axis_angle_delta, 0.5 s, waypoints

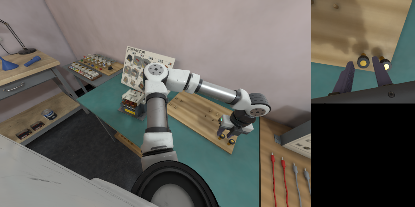R 591 -215 61, 0 0 -100, 4 -100 0, 36. Base. Head 20 47. Camera 245 27 551, 64 23 -73, 34 -94 0

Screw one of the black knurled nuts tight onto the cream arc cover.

position: 0.0 0.0 -1.4; rotation: -0.69 0.52 -0.51 0.1
base: 0.0 0.0 0.0
